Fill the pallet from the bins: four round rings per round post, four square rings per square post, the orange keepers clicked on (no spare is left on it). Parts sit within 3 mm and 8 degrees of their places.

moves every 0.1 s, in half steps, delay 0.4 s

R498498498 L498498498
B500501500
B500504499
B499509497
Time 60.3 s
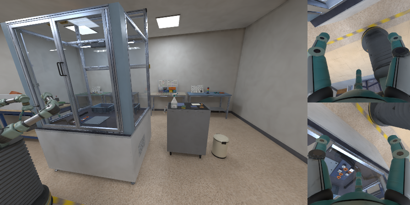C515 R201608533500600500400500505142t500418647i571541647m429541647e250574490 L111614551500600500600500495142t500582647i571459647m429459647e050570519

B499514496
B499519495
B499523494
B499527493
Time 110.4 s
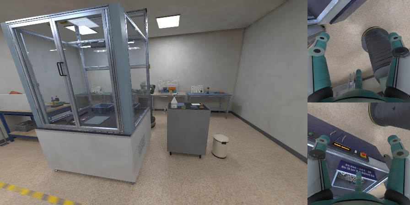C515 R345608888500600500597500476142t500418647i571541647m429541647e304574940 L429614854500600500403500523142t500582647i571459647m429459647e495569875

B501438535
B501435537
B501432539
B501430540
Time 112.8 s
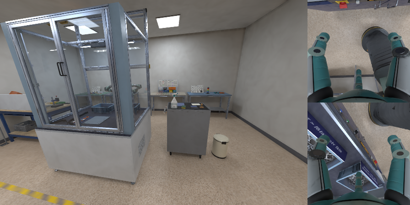C515 R271608856500600500596500528142t500418647i571541647m429541647e211574881 L362614869500600500404500472142t500582647i571459647m429459647e410570920

hold
B501496505
B504489516
B508479530
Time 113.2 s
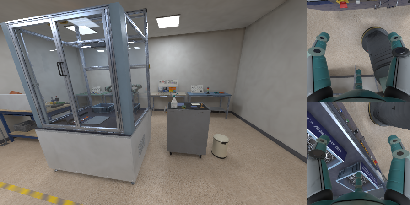C515 R272608857500600500596500528142t500418647i571541647m429541647e211574881 L363614869500600500404500472142t500582647i571459647m429459647e409570920

B512470542
B516462553
B519456563
B521451571
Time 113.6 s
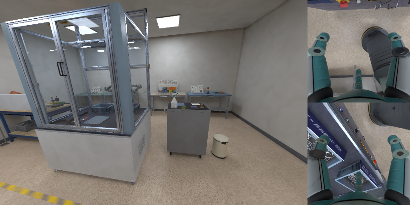C515 R275607852500600500594500533142t500418647i571541647m429541647e212574874 L365614870499600500406499466142t500582647i571459647m429459647e408570922

B523448575
L501498504 B524446577
B524447577
B523449574
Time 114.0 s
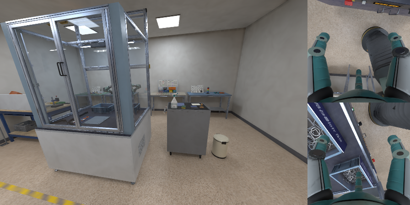C515 R281608836500600500588500548142t500418647i571541647m429541647e217574847 L367614869500600500413500452142t500582647i571459647m429459647e402570928

B521452569
R503496507 B518457561
B515464552
B511472540
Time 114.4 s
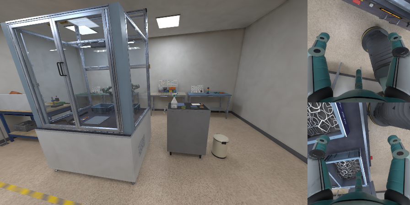C515 R295608818500600501575500566142t500418647i571541647m429541647e230574814 L371614869500600500425500433142t500582647i571459647m429459647e392570935

B508481527
B504491513
hold
hold
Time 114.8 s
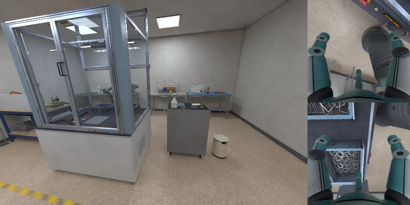C515 R307608808500600501563500577142t500418647i571541647m429541647e244574794 L375614870500600500437500422142t500582647i571459647m429459647e385570939

hold
hold
hold
hold
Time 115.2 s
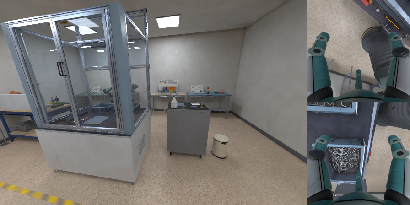C515 R309608807500600500562500579142t500418647i571541647m429541647e246574791 L375614871500600500439500421142t500582647i571459647m429459647e384570939

hold
hold
hold
Rt500509504i496498502m504498502
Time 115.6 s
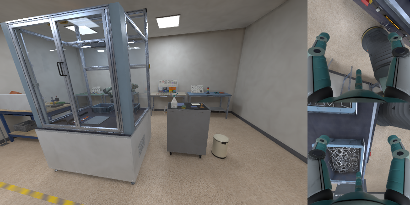C515 R309608806500600500562500579142t500418647i571541647m429541647e246574791 L375614870500600500439500421142t500582647i571459647m429459647e384570939

Rt500540510i480490508m519489508
Rt500572506i458480510m540476510
Rt500592487i448474506m550470506
Rt500578473i462482502m536478502
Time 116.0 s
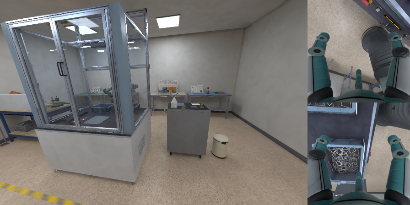C515 R309608807500600500562500579142t500420647i570541647m430541647e246574791 L375614870500600500439500421142t500582647i571459647m429459647e384570939

Rt500546476
Rt500518487i494497500m505497500
Rt500502499i497497499m504498499
Rt500491507i494494490m511494489
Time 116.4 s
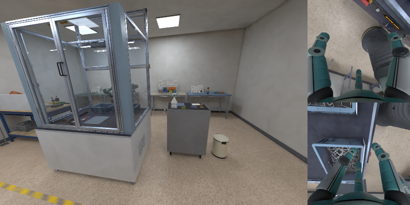C515 R309608807500600500562500579034t500523638i520516656m477512656e246574791 L375614870500600500439500421142t500582647i571459647m429459647e384570939

Rt500479512i493492472m507497472
Rt500472514i502497457m501500458
Rt500477510i508502463m493505466
Rt500482508i504504479m496505479
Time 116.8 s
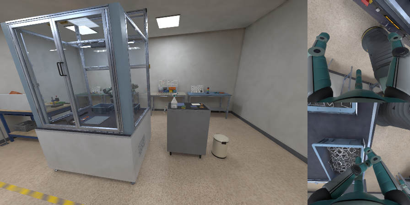C515 R309608807500600500562500579027t500529634i514512654m485508654e246574791 L375614870500600500439500421142t500582647i571459647m429459647e384570939

Rt500491503i502503494m498503489
Rt500497500i501501497m498502495
hold
R498500502
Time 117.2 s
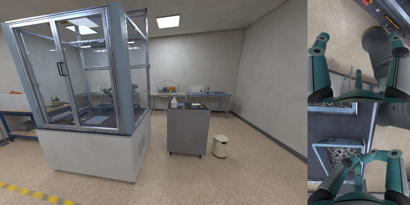C515 R309608807500600500562500579008t500503647i515508612m486508613e246574791 L375614870500600500439500421142t500582647i571459647m429459647e384570939

R497506495502502498500
R494518489506506493500
R490530478510512490500
R484542468513518486500
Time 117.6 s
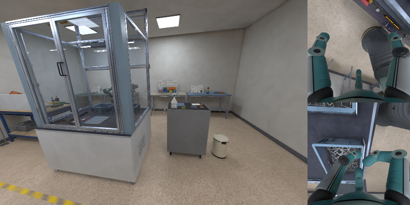C515 R309608807500600500562500579009t500500647i516509609m484510608e246574791 L375614870500600500439500421142t500582647i571459647m429459647e384570939

R477554461518524483500
R469562455519530479500
R460568449519536479500
R448568446519542479500
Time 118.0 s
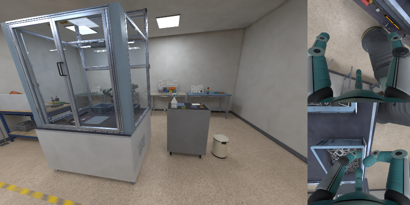C515 R308613803505600506567492574009t500500647i516509609m484510608e241581788 L375614870500600500439500421142t500582647i571459647m429459647e384570939

R438566444519548479500
R430562445517552479500
R421554447512556480500e379562530
R414544450508556483500e379544542
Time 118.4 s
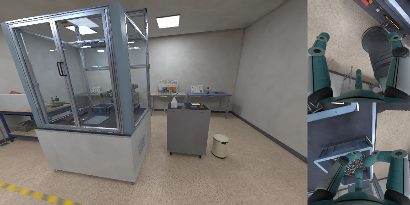C515 R301626793521597515579475556009t500500647i516509609m484510608e225597785 L375614870500600500439500421142t500582647i571459647m429459647e384570939

R410532453505554487500e386524550
R412520459502550490500
R417510467500546492500
R426502472497540493500e426486552 Le499500496
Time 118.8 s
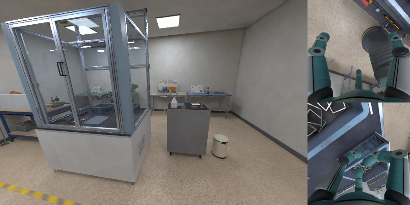C515 R288637783538592513589460523009t500500647i516509609m484510608e201609790 L375614870500600500439500421142t500582647i571459647m429459647e384570939

R437496479497534495500e439476549
R450492484496526499500e458474536
R465490491496520499500
R480492496
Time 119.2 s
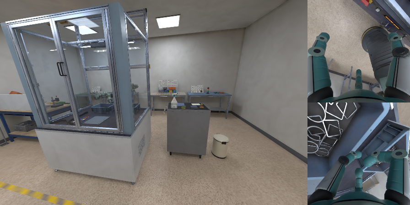C515 R272640775546589500589454495009t500500647i516509609m484510608e183609801 L375614870500600500439500421142t500582647i571459647m429459647e384570939

R492496500498504500500
hold
hold
hold
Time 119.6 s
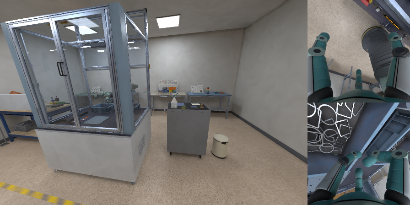C515 R265639772546588492587453484009t500500647i516509609m484510608e176605807 L375614870500600500439500421142t500582647i571459647m429459647e384570939

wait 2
R499494504
R499494506
hold
R499496504
hold
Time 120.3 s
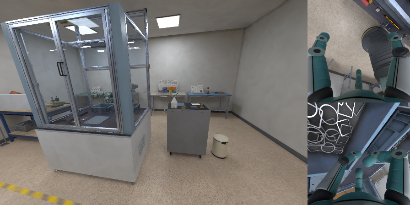C515 R264639772546588492587453484009t500500647i516509609m484510608e176605807 L375614870500600500439500421142t500582647i571459647m429459647e384570939

hold
R502522498
R507548495
R514570491
R522570490
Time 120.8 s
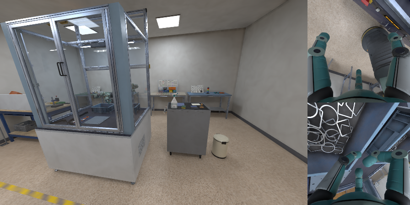C515 R264639772546588492587453484009t500500647i516509609m484510608e176605807 L375614870500600500439500421142t500582647i571459647m429459647e384570939

R530550492500502500500
R534524493
R531506496
R527500497
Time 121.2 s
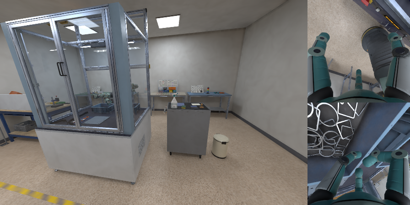C515 R267650771546588492587453484009t500500647i516509609m484510608e177606807 L375614870500600500439500421142t500582647i571459647m429459647e384570939

R523498499
R525498499t500502499
R531500498t500504498
R538500496t500505498
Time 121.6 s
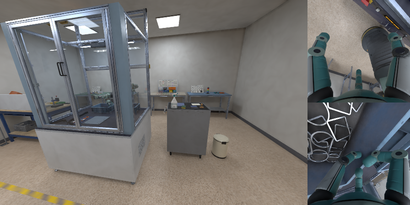C515 R272653769546589491587454483011t500497648i516509609m484510608e181608803 L375614870500600500439500421142t500582647i571459647m429459647e384570939

R553502492498498498500t500506498
R565504491
R573504491t500507497
R580504490t500508497
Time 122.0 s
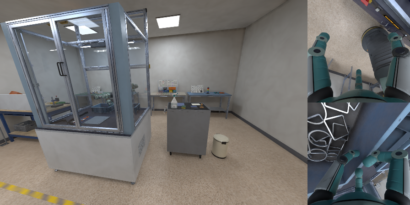C515 R275653769545589491587454482013t500494649i516509609m484510608e184609800 L374614870500600500439500421142t500582647i571459647m429459647e384570938

R582502490t500509497
R584502491t500509496
R584502491t500511495
R582500490t500512495
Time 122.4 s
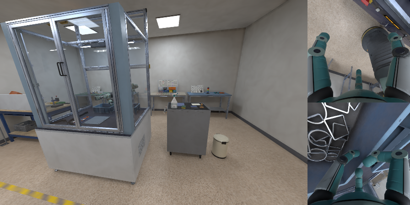C515 R287653766546589491587454483013t500495649i516509609m484510608e194613794 L375614870500600500439500421142t500582647i571459647m429459647e384570939

R575500491t500512495
R567498491t500511495
R546498495t500510494
hold
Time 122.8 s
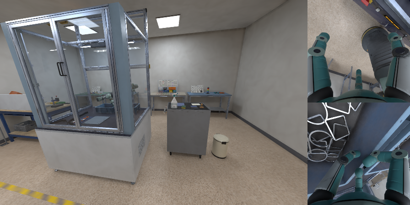C515 R299653764545589492587454483011t500498648i516509609m484510608e207617788 L375614870500600500439500421142t500582647i571459647m429459647e384570939

hold
hold
Rt500508495
hold
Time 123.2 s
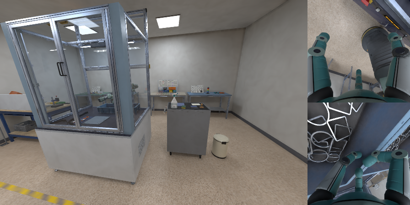C515 R307654763546589492587454483010t500501647i516509609m484510608e214619786 L375614870500600500439500421142t500582647i571459647m429459647e384570939

hold
hold
hold
Rt500507495
hold
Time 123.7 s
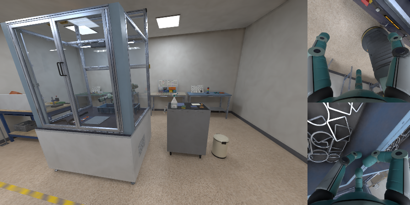C515 R307654763546589491587454483009t500501647i516509609m484510608e214619786 L375614870500600500439500421142t500582647i571459647m429459647e384570939

hold
hold
hold
R514494501
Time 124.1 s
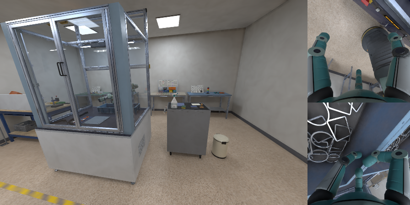C515 R307654763546589491587454483009t500500646i516509609m484510608e214619786 L375614870500600500439500421142t500582647i571459647m429459647e384570939

R522494501t500508496
R529494498
R535496497
R542500496e532498492
R546504495e534500493
R550506496
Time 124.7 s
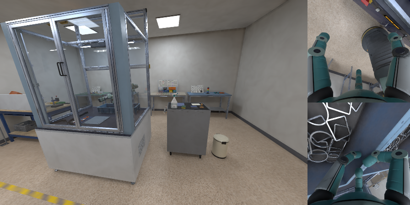C515 R307653763546589491587454483011t500498647i516509609m484510608e216619785 L375614870500600500439500421142t500582647i571459647m429459647e384570939

R557508493
R567512491t500520490
R580514490t500524489
R588516490t500527488
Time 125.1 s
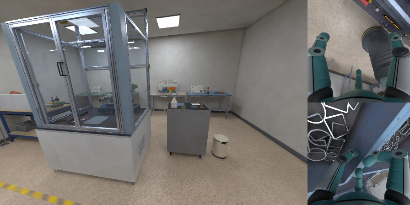C515 R309652762545589492587454482016t500490650i516509609m484510608e220618785 L374614870500600500438500421142t500582647i571459647m429459647e384570938

R586514491t500528487
R579510492t500527486
R573506493t500525486
R571502494t500526485
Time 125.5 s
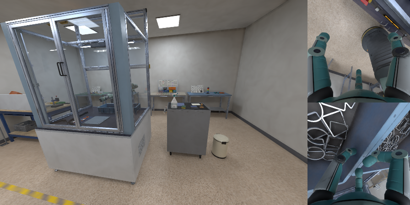C515 R316652761544589491588455482018t500487651i516509609m484510608e228618783 L374614871500600500439500421142t500582647i571459647m429459647e384570939

R571500494t500526484
R573500495t500527484
R573498495t500526483
R568496496
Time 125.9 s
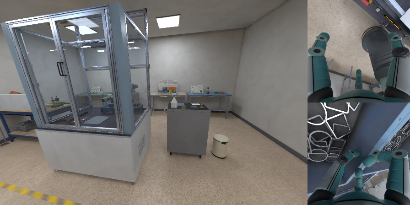C515 R327653759544589492588455483012t500495649i516509609m484510608e237619783 L375614870500600500439500421142t500582647i571459647m429459647e384570939

R562492496
R545492501
Rt500521484
R520492504
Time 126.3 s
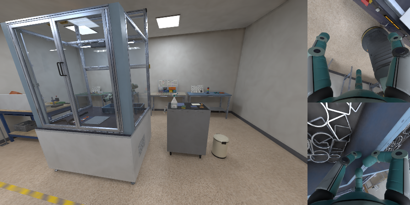C515 R337654757544589492587455483010t500501647i516509609m484510608e247619783 L375614870500600500439500421142t500582647i571459647m429459647e384570939

hold
Rt500519485
R515490505
R496488507t500518486
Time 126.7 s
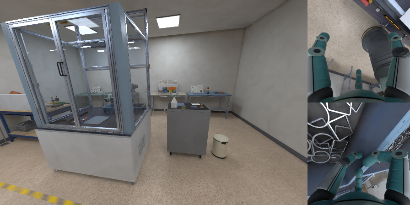C515 R340654756545589492587455483011t500502646i516509609m484510608e250619783 L375614870500600500439500421142t500582647i571459647m429459647e384570939

R475478511t500518486
R463442511t500515487
R456410505498498500500t500512489
R440412492495492505500t500494506
